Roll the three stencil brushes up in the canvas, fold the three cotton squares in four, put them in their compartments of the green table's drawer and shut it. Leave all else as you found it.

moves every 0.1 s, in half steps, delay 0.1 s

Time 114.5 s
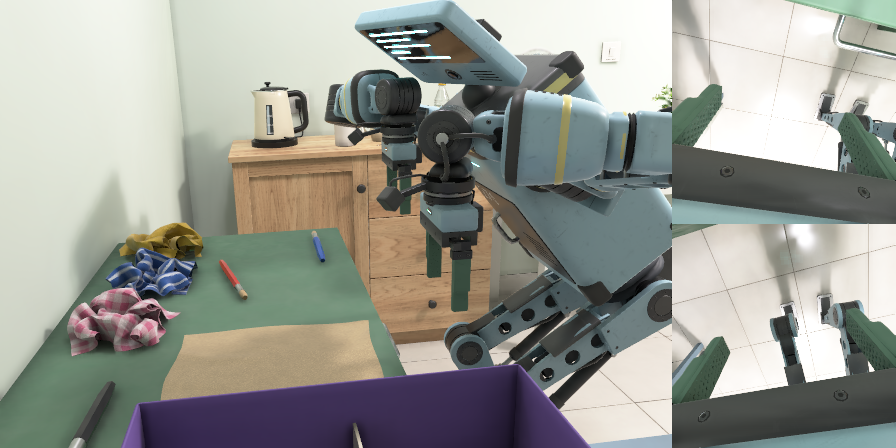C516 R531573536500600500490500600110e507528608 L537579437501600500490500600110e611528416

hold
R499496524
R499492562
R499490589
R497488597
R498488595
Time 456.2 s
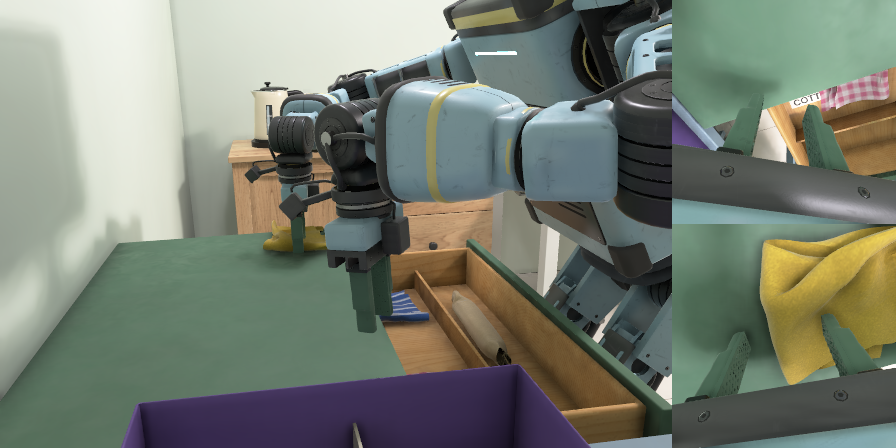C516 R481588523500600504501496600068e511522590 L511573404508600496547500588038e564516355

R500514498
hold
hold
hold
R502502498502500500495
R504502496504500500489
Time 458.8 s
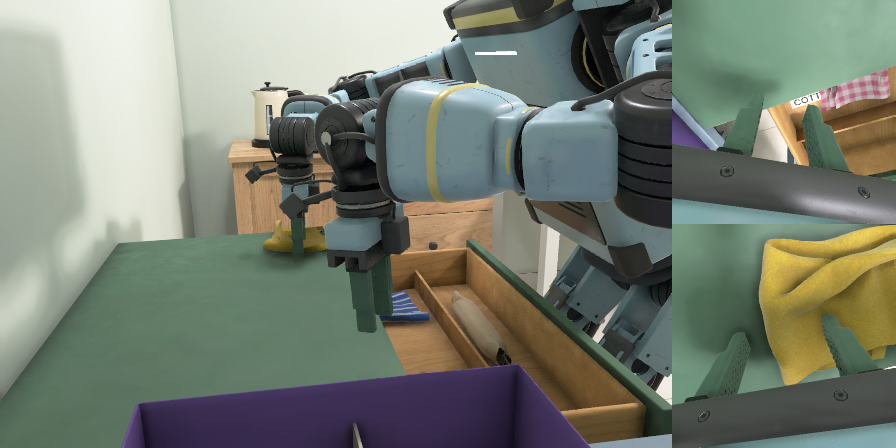C516 R481588523500600502501498600068e511523591 L511573404508600496548500588038e564516355

R500512500
R500504500500500500494
R502500496
R505500494500500500493
R507502493
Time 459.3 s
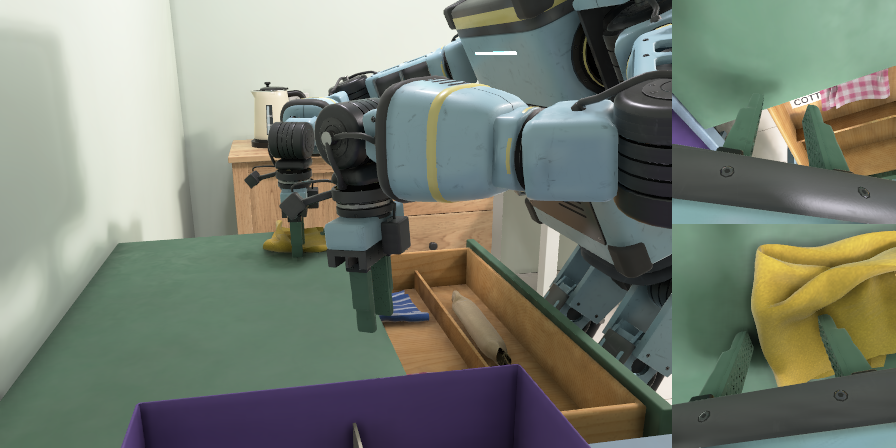C516 R480591523500600502501498600062e511523590 L511573404508600496548500588038e564516355

R509502493500500500495
R509500493
R507502493500500500494
R505502492
R507502493500500500494
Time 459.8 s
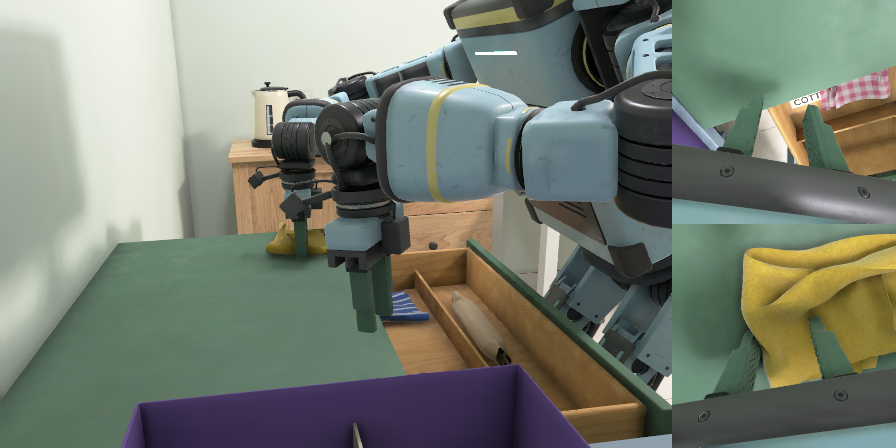C516 R482591521500600502501498600045e511524590 L511573404508600496548500588038e564516355

R507502493
R507502495
R504502496
hold
hold
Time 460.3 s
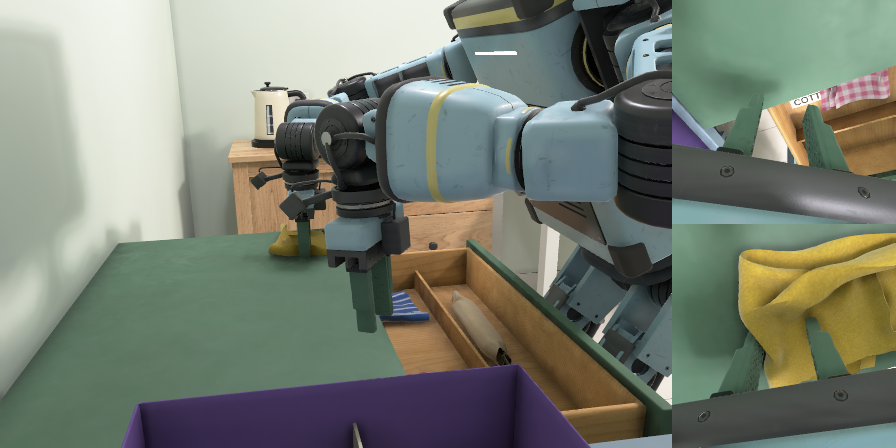C516 R484591520500600503501497600040e510524589 L511573404508600496548500588038e564516355

R500502500500500500500
R500500500
R500498496
R501496494498500500500
R501496488496500500500
R504496482
R504498478
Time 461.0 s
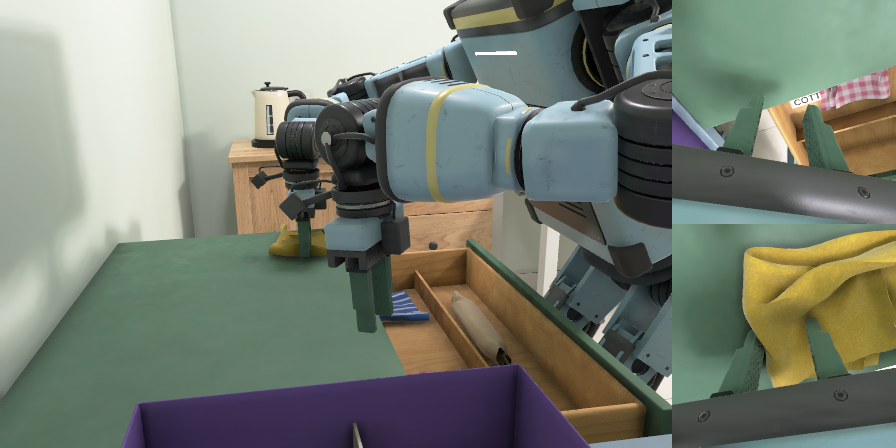C516 R484590518500600502501498600039e510524588 L511573404508600496548500588038e564516355

R504500478
R506500479
R506500479
R504500478
R504500480
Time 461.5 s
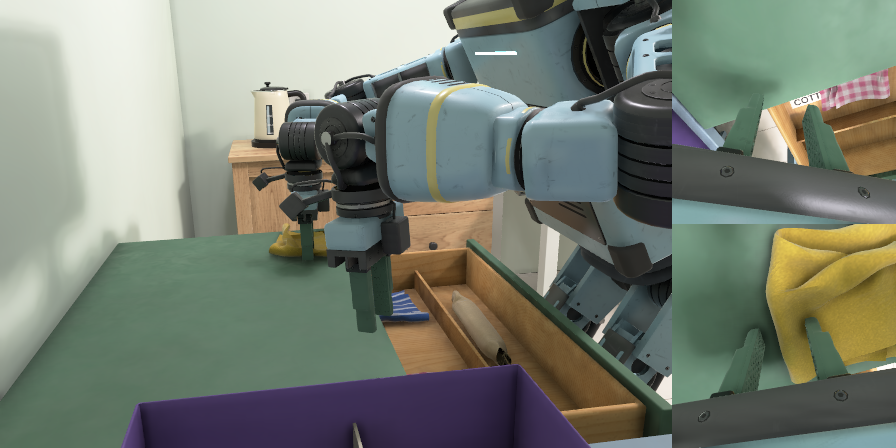C516 R486590512500600501501499600039e509525584 L511573404508600496548500588038e564516355

R503500488
hold
hold
hold
R500484502
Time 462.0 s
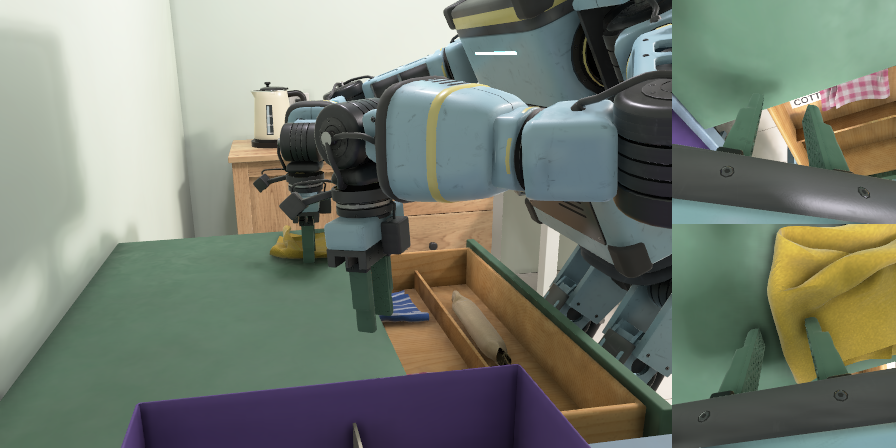C516 R486590510500600501501499600039e508526582 L511573404508600496548500588038e564516355

R499470510498500500500
R497466528e505476531
R497472546500498500500e509474543
R496476552500496500500
R496478552
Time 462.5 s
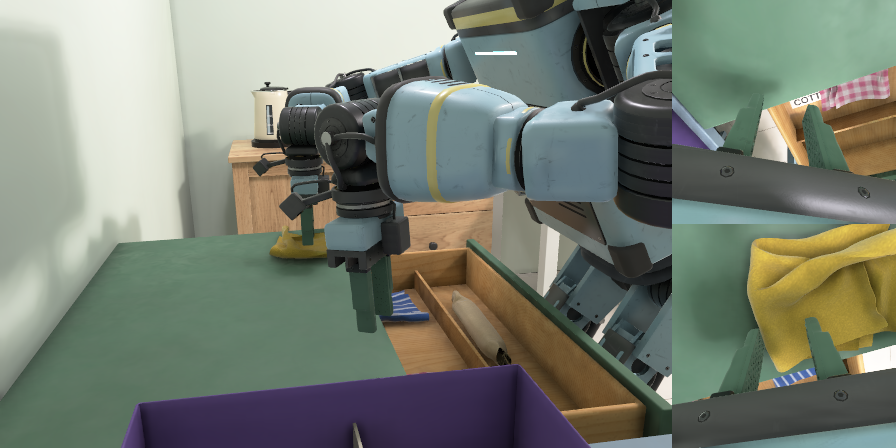C516 R486583517500600500500500600039e509522587 L511573404508600496548500588038e564516355

R496482552500498500500
R496490552500498500500
R496492552
R496496554500498500500
R495504560500496500500
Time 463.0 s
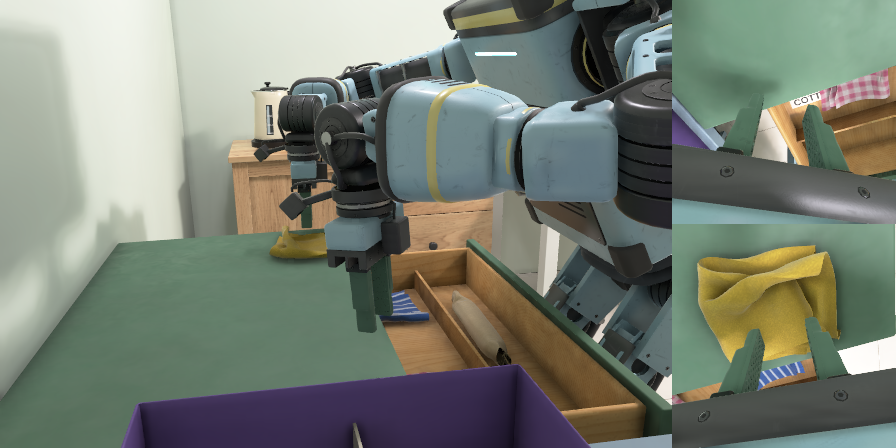C516 R484579532499600500498500600039e516518602 L511573404508600496548500588038e564516355

R497512562500496498500
R500510540
R498504514
hold
hold
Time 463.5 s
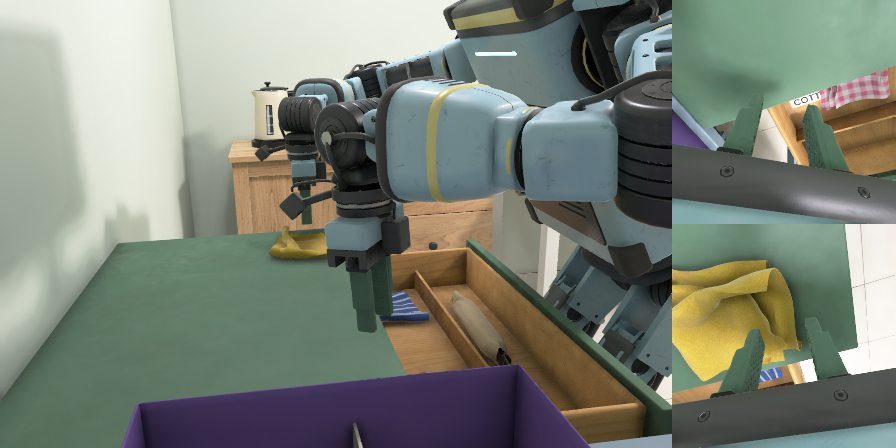C516 R484581541500600500496500600039e520517608 L511573404508600496548500588038e564516355

R498518496492500501514e506500505
R497536494486500500500 L500500500
R498540498
R500532500496500500500
R500520498
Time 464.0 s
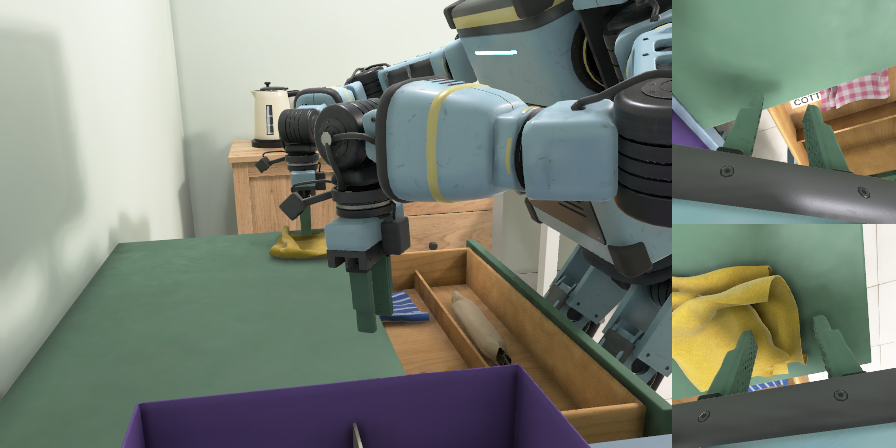C516 R484587540500600494496506600053e522519608 L511573404508600496548500588038e564516355

R500514500
R500510500
R500510500
hold
hold
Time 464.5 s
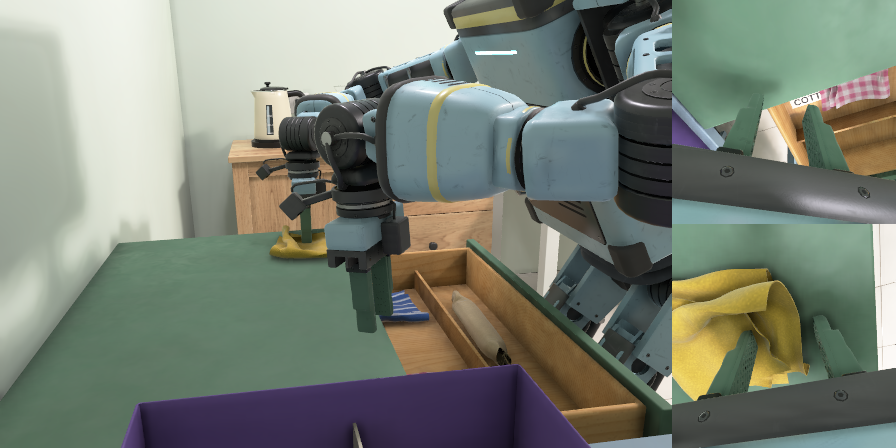C516 R484590540500600493496507600053e522521608 L511573404508600496548500588038e564516355

R500502496502500500493
R499502494504500500486
R499502492
R501502492500500500493
R501502492
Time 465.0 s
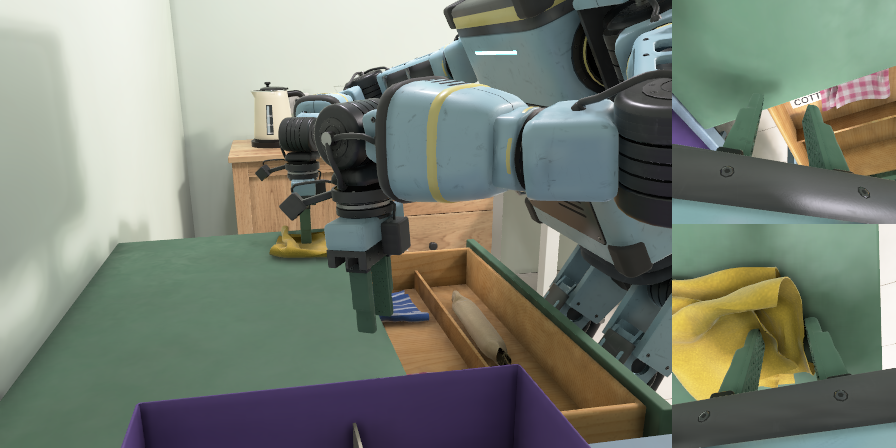C516 R484590539500600495496505600034e521521607 L511573404508600496548500588038e564516355

R501502492500500500493
R501500492504500500500
R501500492508500499493
R501500490508500499500
R501500492508500501492
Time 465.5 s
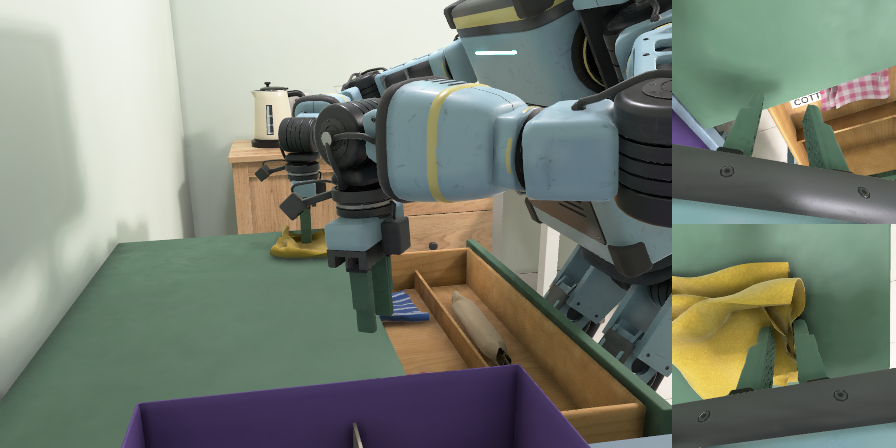C516 R484590537500600498496502600019e519522604 L511573404508600496548500588038e564516355

R501500492506500501500
R501500492504500500497
R499502492502500500500
R499502492500500500495
R501500494
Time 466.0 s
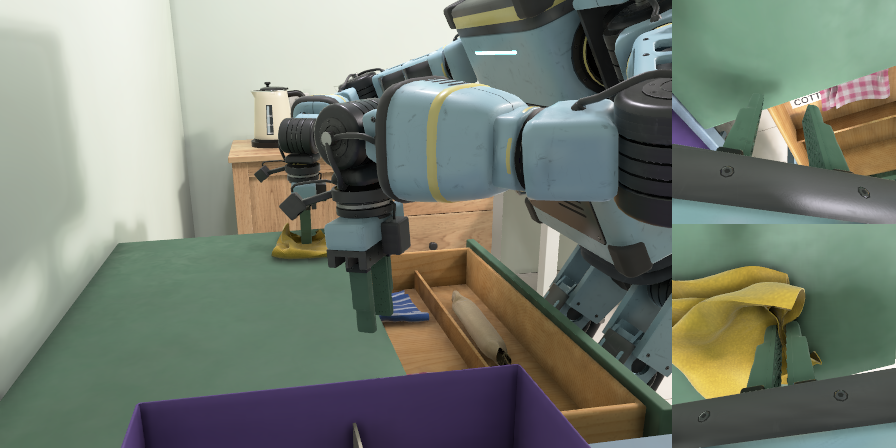C516 R484590534500600502496498600003e517522601 L511573404508600496548500588038e564516355

hold
R500502498
hold
hold
R503476492490500499500
R504448484480500498500
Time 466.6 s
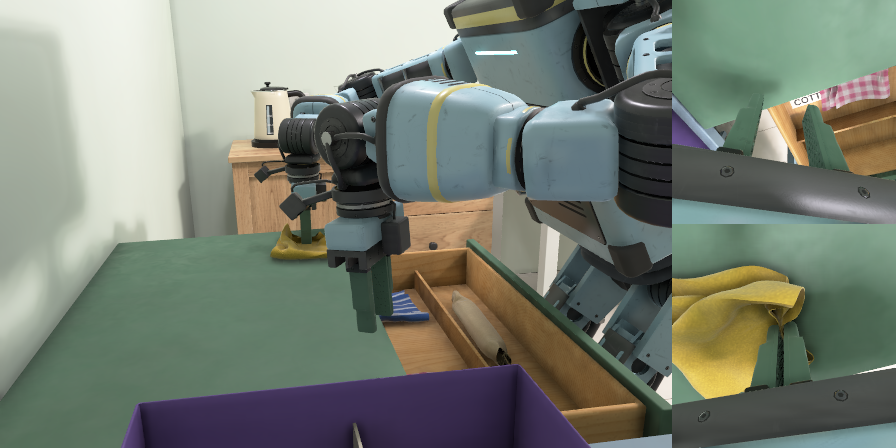C516 R484588533500600499496501600003e517522601 L511573404508600496548500588038e564516355

R505430472474502499500e509474525
R508424463474504499500
R510426451478506500500
R510438443484508500500
R513458437492508499500
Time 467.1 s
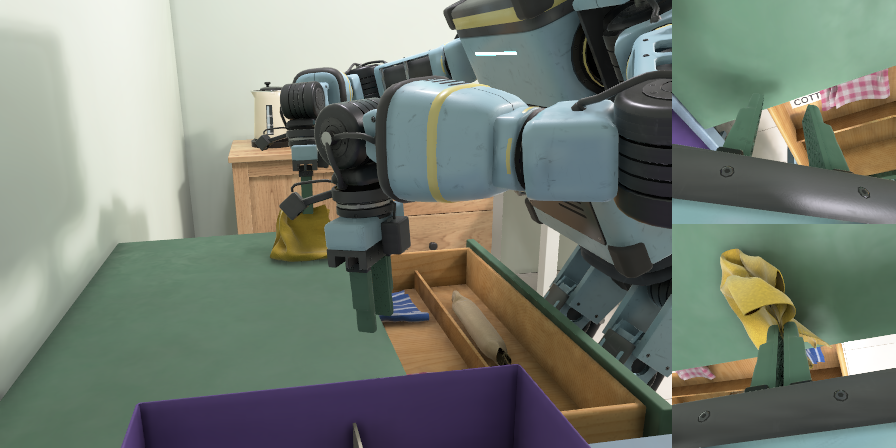C516 R486571524500598480499520598003e518517605 L511573404508600496548500588038e564516354

R513478439496508500500
R512498447496508500500
R508510463496506500500
R506510481
hold
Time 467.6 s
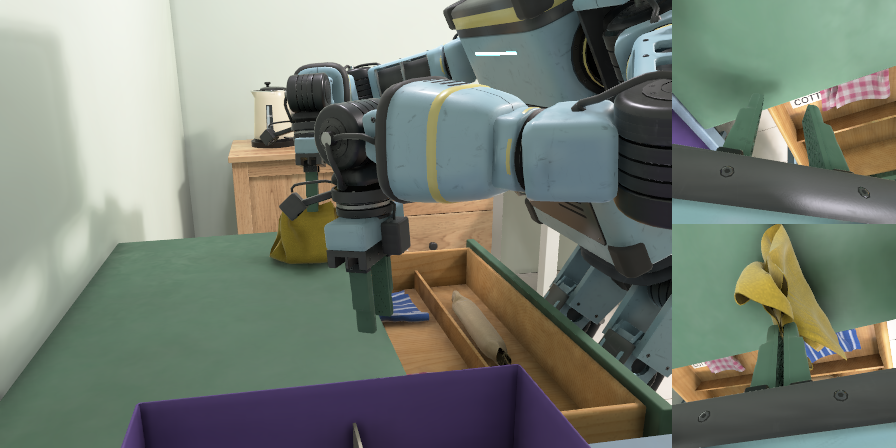C516 R489568511499597476506524597003e513518597 L511573404508600496548500588038e564516355

hold
R500502500
hold
hold
hold
R500500504498500502500
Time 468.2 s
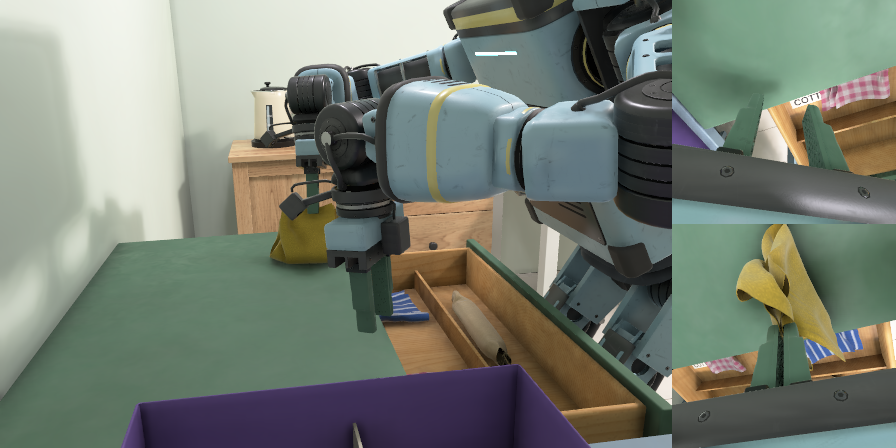C516 R489568510499597476506524597003e513519596 L511573404508600496548500588038e564516355

R493504527486498502500e528498541
R488510553474496501500e554500574
R484522567468494500500
R485536565466492500500
R485548561466494500500
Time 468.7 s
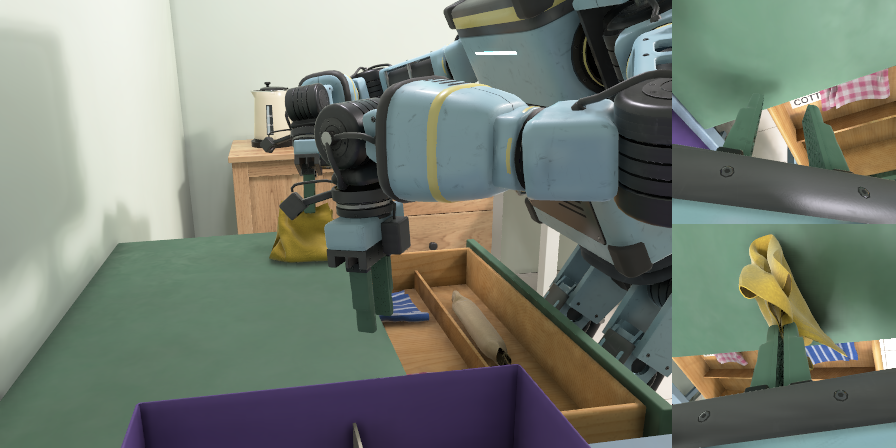C516 R487572521499591458502542591003e522519609 L511573404508600496548500588038e564516355

R488550553470496503500
R492532533482498502500
hold
hold
hold
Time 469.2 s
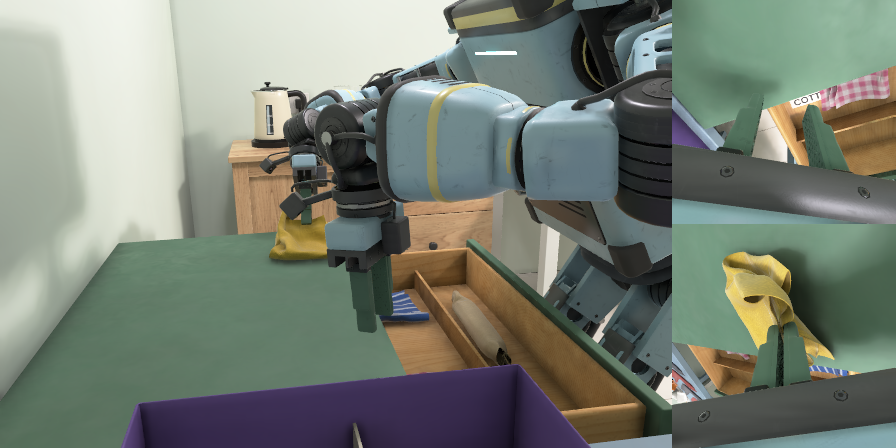C516 R485580530500582443499557582003e534523618 L511573404508600496548500588038e564516355

hold
hold
R499516512490498499500
R496532522480496500500
R495538526478498502500
R496530522482500502500
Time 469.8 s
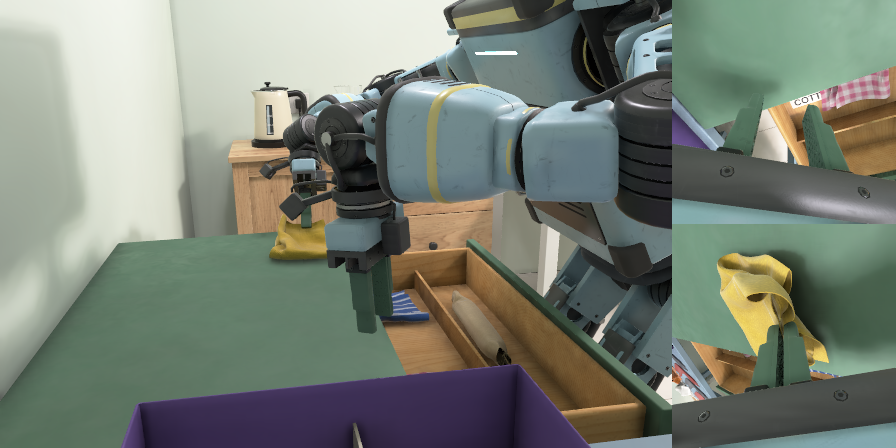C516 R484583532502578437498563578003e536524619 L511573404508600496548500588038e564516355

R496518514488500501500
R498506504496500500500
hold
hold
hold
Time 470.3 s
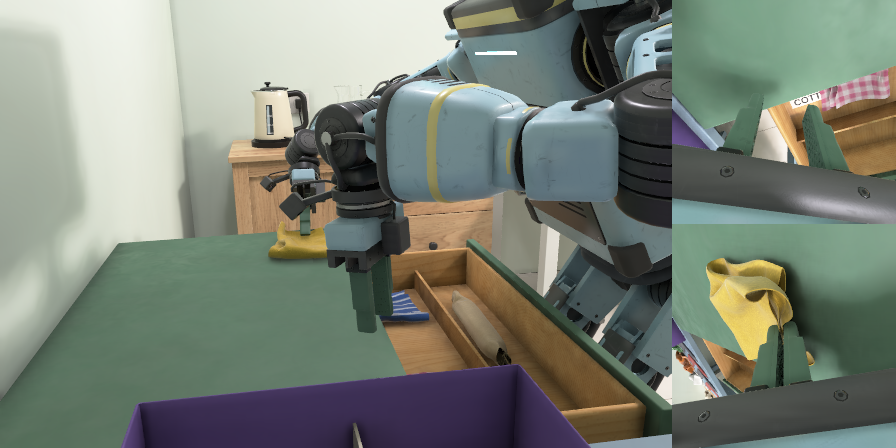C516 R483587535501572431498569572003e539527620 L511573404508600496548500588038e564516355

hold
R500496496500500500510
R501492492500500500520
R501492490
R501494492500500500510
R501494494
